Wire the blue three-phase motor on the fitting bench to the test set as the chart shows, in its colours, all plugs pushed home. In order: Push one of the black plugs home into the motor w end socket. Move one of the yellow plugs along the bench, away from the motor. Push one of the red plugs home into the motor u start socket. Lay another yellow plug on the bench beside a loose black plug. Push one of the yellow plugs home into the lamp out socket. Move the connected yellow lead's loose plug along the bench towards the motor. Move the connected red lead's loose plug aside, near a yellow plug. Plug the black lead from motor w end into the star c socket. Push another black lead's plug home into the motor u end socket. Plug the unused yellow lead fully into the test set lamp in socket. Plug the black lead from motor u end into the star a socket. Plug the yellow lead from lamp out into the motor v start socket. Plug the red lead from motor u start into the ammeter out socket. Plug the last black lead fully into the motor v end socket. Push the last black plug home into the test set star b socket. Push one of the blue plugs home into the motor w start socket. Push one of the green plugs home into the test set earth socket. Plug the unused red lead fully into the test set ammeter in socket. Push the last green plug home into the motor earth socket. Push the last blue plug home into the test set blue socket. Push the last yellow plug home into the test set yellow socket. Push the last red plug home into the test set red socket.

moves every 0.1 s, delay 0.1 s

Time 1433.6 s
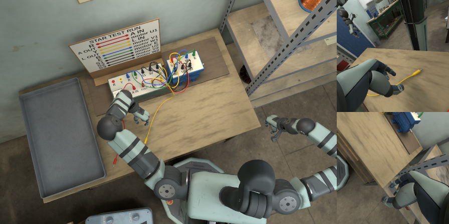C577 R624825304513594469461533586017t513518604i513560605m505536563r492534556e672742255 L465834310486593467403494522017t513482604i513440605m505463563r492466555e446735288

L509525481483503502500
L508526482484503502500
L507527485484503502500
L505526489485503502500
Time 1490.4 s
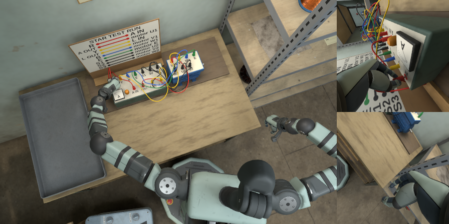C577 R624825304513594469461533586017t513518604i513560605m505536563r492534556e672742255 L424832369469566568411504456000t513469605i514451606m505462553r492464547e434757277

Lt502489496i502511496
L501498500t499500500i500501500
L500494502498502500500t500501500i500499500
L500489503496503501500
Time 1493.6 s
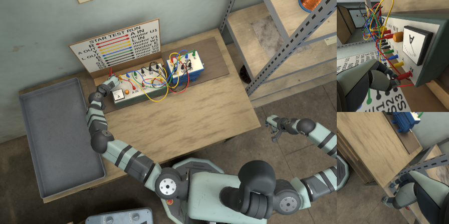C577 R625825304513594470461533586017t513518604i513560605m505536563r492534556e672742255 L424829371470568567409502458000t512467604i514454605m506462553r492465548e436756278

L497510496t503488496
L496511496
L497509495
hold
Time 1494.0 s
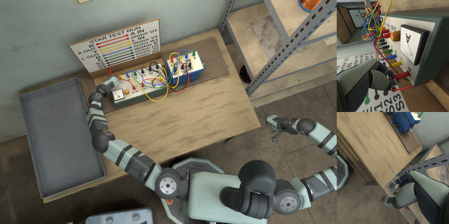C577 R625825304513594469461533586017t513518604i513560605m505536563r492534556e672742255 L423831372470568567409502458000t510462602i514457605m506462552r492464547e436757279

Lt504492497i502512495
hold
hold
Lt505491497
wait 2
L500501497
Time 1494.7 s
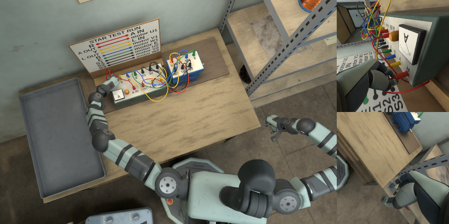C577 R625825304513594469461533586017t513518604i513560605m505536563r492534556e672742255 L423831372470568567409502458000t509462602i514456605m506462552r492464546e436757279

L501499499
hold
hold
hold
Lt505493497i502511495m500500501r500500501
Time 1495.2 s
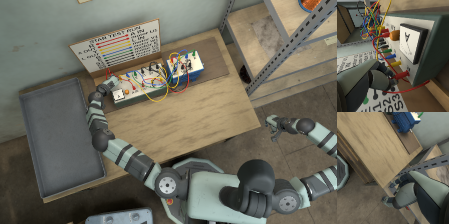C577 R624825304513594469461533586017t513518604i513560605m505536563r492534556e672742255 L423831372470568566410501457000t509462603i514456605m506462552r492464546e436757279

Lt504502500i500502498m500501504r500501504
Lt504511502i499492500m500501507r500502507
Lt504514502i499488501m500501508r500500506
Li499489501m500500506r500501506
Lm499501504r500501505
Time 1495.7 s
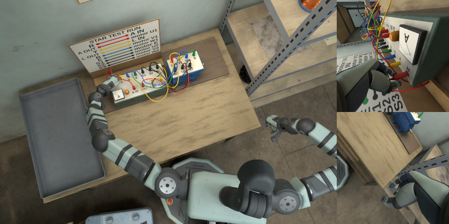C577 R624825304513594469461533586017t513518604i513560605m505536563r492534556e672742255 L423831371470569566409501457005t513473604i513448605m506463560r492465553e436757279

Lt500502500i500498500m500500502r500501504
Lm500500501
hold
L501498499
hold
Lr500500499
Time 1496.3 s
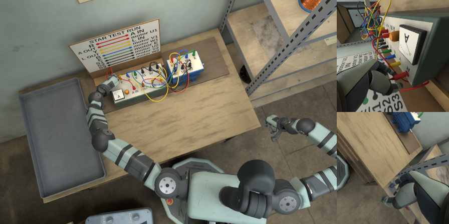C577 R624825304513594469461533586017t513518604i513560605m505536563r492534556e672742255 L423831371470569566409501457010t513477604i513444605m505464563r492466557e436757279

hold
L501498498
L502497497
L503496496r500500499
L504495494e496495494
L504494494e496495493
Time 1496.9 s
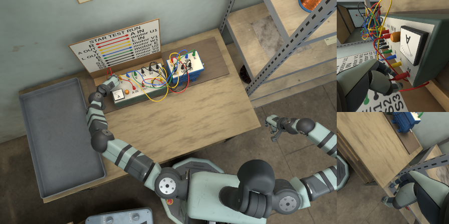C577 R624825304513594469461533586017t513518604i513560605m505536563r492534556e672742255 L423831371470569566410501457010t513477604i513444605m505464563r492466556e436756278

L503495495e497497494
L502497496e499498498
hold
hold
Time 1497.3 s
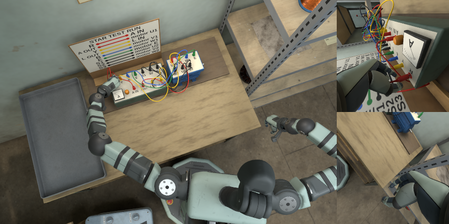C577 R624825304513594469461533586017t513518604i513560605m505536563r492534556e672742255 L424829369470569566410501457010t513477604i513444605m505464563r492466556e434754276

hold
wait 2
L500498501i500501500
L500497503t500498500i500502500
Lt500495500i500505500
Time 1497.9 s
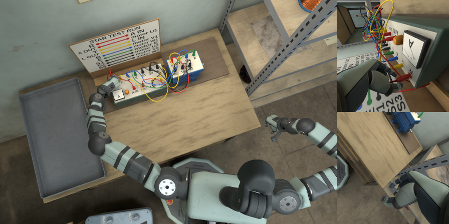C577 R624825304513594469461533586017t513518604i513560605m505536563r492534556e672742255 L424829369470569566410501457010t513477604i513444605m505464563r492466556e434754276

L501498500i500505500
Lt500496500i500505500
Lt500496500i501506500
Lt500496500i501506500
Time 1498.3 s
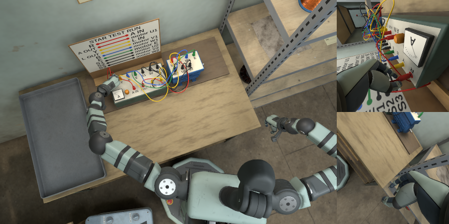C577 R624825304513594469461533586017t513518604i513560605m505536563r492534556e672742255 L424829370470569566409501457003t513472604i513450606m505464563r492466556e434754277

Lt500495500i501506500
Lt500498499i500503499
Lt501494498i501507497m500500498r500500499
Lt501491497i502510496m500500497r500500497
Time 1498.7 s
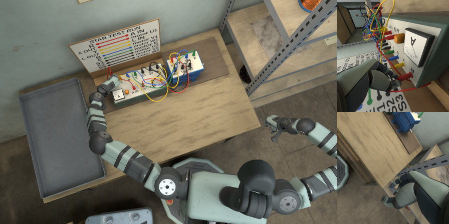C577 R624825304513594469461533586017t513518604i513560605m505536563r492534556e672742255 L424829370470569566409501457000t513470605i514453606m505464563r492466556e434754277

hold
Lm500500497
Lm500500497r500500498
Lt500488497i500508497r500500498
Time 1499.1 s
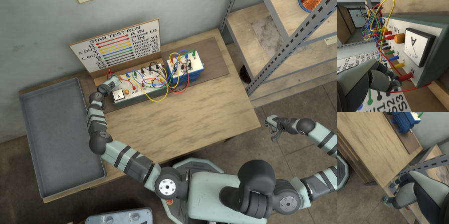C577 R624825304513594469461533586017t513518604i513560605m505536563r492534556e672742255 L425828370470569566409501458000t513471605i515457605m505464559r492466553e434754277

Lt501486496i501510496m500500497r500500498
Lt501484495i502511495r500500498
Lt501486496i502510496m500500497r500500498
Lt501483495i502513495r500500498
L500501499t501481494i501515494m500499498r500499498
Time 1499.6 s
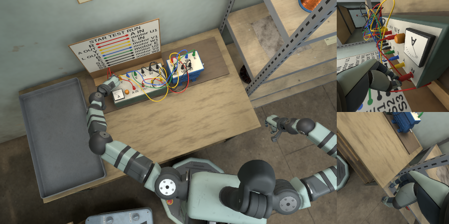C577 R624825304513594469461533586017t513518604i513560605m505536563r492534556e672742255 L425828370470569566409501458000t513471605i515457605m506463555r492466550e434754277

L500501499t501484495i502514494
L500503498t501486495i502513495m500499499
L500507496t501484495i501514495r500499499
L500509495t502482494i501515494
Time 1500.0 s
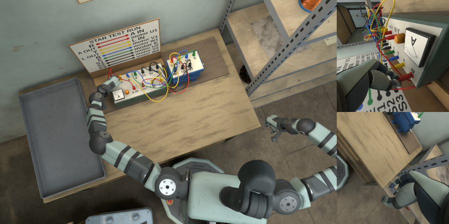C577 R625825304513594469461533586017t513518604i513560605m505536563r492534556e672742255 L425829370470568567409502458000t512470605i515457605m506462553r492465548e435754277

L499511495t503480493i503516493
L498511495r500499499
L496512495
hold
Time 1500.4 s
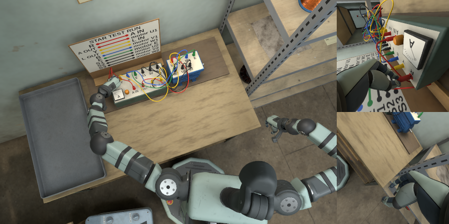C577 R625825303513594470461533586017t513518604i513560605m505536563r492534556e672742255 L425829370470567568409502458000t510469605i514456606m506462553r492464547e435755277

L496512495
hold
hold
hold
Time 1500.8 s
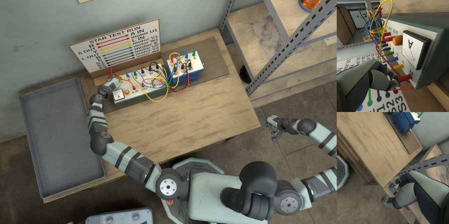C577 R625825303513594470461533586017t513518604i513560605m505536563r492534556e672742255 L425829370470567568409502458000t509469605i514456606m506462553r492464546e435756277

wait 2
L495511496
L494511496
L493511497
hold
L495509498
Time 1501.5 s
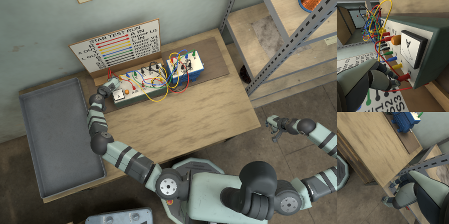C577 R625825304513594469461533586017t513518604i513560605m505536563r492534556e672742255 L424830370470568567409502458000t510468605i514455606m506462553r492464546e435756277

L495508496
L496508495
L497508496
hold
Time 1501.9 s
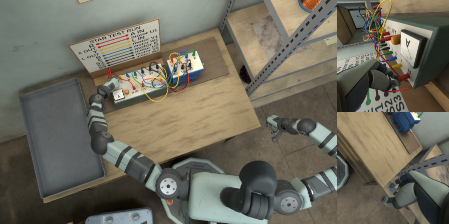C577 R625825304513594469461533586017t513518604i513560605m505536563r492534556e672742255 L424830370470568567409502458000t510468605i514455606m506462553r492464546e435757277

hold
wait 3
L499502497
L500497498t504483494
L500497499t503489496i502512496m500500502r500501502
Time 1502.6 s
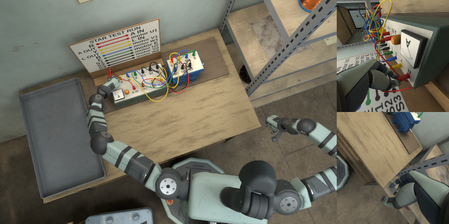C577 R625825304513594469461533586017t513518604i513560605m505536563r492534556e672742255 L424830369470568567409502458000t510468605i514455606m506462553r492464546e435756277

Lt502501499i500499499m500501506r500502505
Lt501508499i499490499
Lt501509499i499488499m500500505r500501505
Lt500509500i499488498m500500505r500500505
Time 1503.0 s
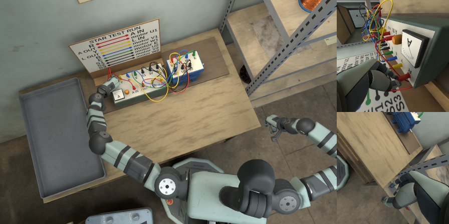C577 R624825304513594469461533586017t513518604i513560605m505536563r492534556e672742255 L424830369470569566410501457000t512470605i513453607m506463558r492466550e434755276

Lt500504500i499494499m500500502r500500504
Li500499500m500500502
L502498498t500502500i500499500
L503497495t500504500i500497500
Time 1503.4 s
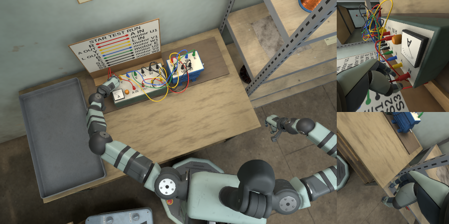C577 R624825304513594469461533586017t513518604i513560605m505536563r492534556e672742255 L424830369470569566410501457013t512478604i512443605m506463562r492466555e434755276

L504496491
L505495486
L506493484
L506489485e491495476
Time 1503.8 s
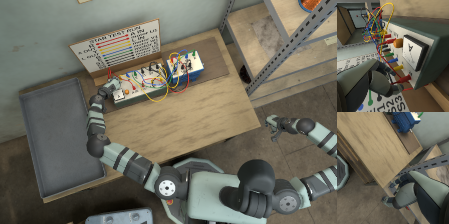C577 R624825304513594469461533586017t513518604i513560605m505536563r492534556e672742255 L425829366470569566410501457017t512481604i513440605m506463562r492466555e432752273

L505484486
L505483487
L504489491e497495488
L502495496e500496497
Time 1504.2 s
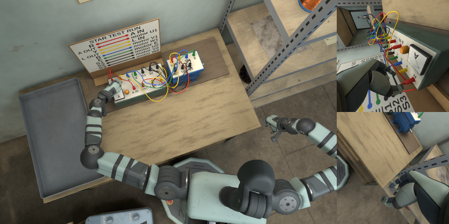C577 R624825304513594469461533586017t513518604i513560605m505536563r492534556e672742255 L428824361470569566409502458018t512482604i512440605m506463562r492466555e428751262

hold
hold
hold
hold
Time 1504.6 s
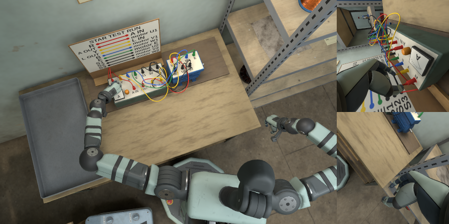C577 R624825304513594469461533586017t513518604i513560605m505536563r492534556e672742255 L428823360470569566409502458018t512482604i512440605m506463562r492466555e428750261

hold
L501497498
hold
hold
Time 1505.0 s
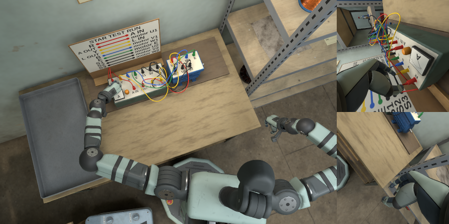C577 R624825304513594469461533586017t513518604i513560605m505536563r492534556e672742255 L428823360470569566409502458018t512482604i512440605m506463562r492466555e428750261

hold
L501493493500500501500e499495496
L503488488e499487492
L506485484e502475495
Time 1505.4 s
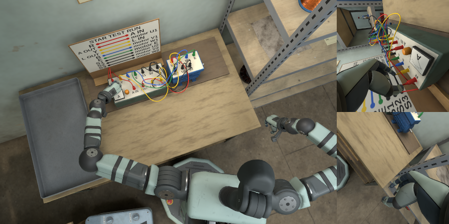C577 R624825304513594469461533586017t513518604i513560605m505536563r492534556e672742255 L428822359470569566409501458018t512482604i512440605m506463562r492466555e428749260

L507483475e507460496
L508481466e511454498
L510482459e516453499
L511483454e520455501
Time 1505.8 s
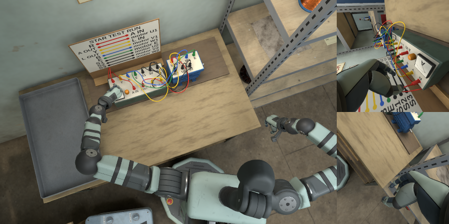C577 R624825304513594469461533586017t513518604i513560605m505536563r492534556e672742255 L431814349470569566409501458018t512482604i512440605m506463562r492466555e430733258

L511484452e522460504
L512485451e523465508
L512486451e523473512
L512487451500501500500e521480515
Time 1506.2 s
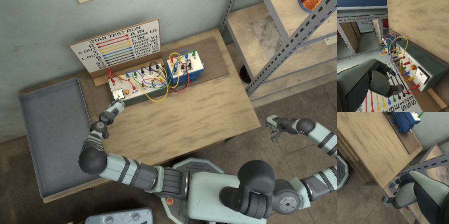C577 R624825304513594469461533586017t513518604i513560605m505536563r492534556e672742255 L436807329469569566410501457018t512482604i512440605m506463562r492466555e440715259

L512488452e517487513
L511489451e510490503
L510490452
L509491456
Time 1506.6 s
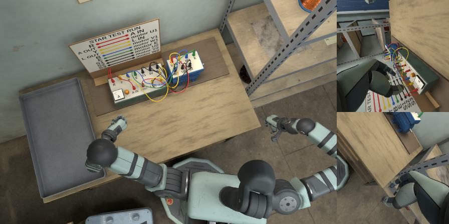C577 R625825304513594469461533586017t513518604i513560605m505536563r492534556e672742255 L441801307469569566410501457018t512482604i512440605m506463562r492466555e448707263

L508493464
L506495473
L504497484
L502499494
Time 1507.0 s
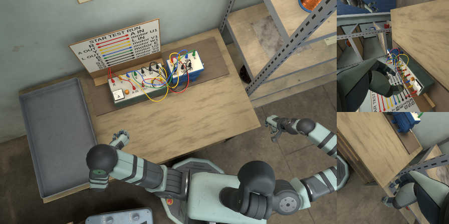C577 R624825304513594469461533586017t513518604i513560605m505536563r492534556e672742255 L444798292469568566410501457018t512482604i512440605m506463562r492466555e448705258

hold
hold
hold
hold
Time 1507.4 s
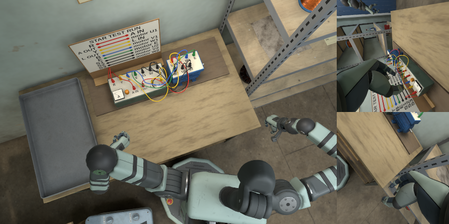C577 R624825304513594469461533586017t513518604i513560605m505536563r492534556e672742255 L445797291470569566409501458018t512482604i512440605m506463562r492466555e448704258

hold
L500501499
L500502499
hold
hold
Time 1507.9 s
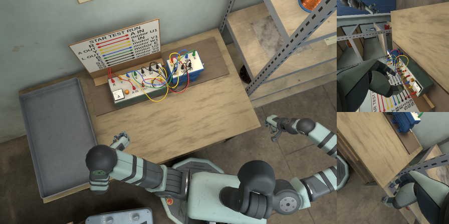C577 R624825304513594469461533586017t513518604i513560605m505536563r492534556e672742255 L445798291470569566409501458018t512482604i512440605m506463562r492466555e448705258

hold
hold
hold
hold
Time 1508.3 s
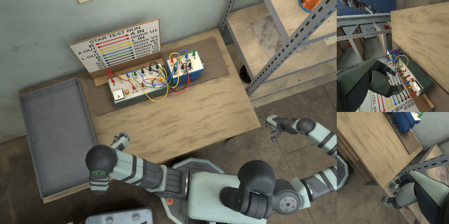C577 R624825304513594469461533586017t513518604i513560605m505536563r492534556e672742255 L445798291470569566409501458018t512482604i512440605m506463562r492466555e448705258

hold
hold
hold
hold
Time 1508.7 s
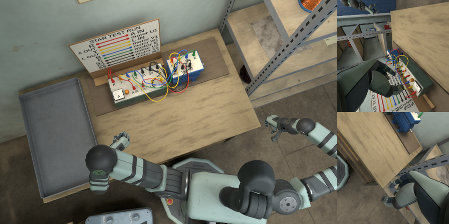C577 R624825304513594469461533586017t513518604i513560605m505536563r492534556e672742255 L445798291470569566409501458018t512482604i512440605m506463562r492466555e448705258

done
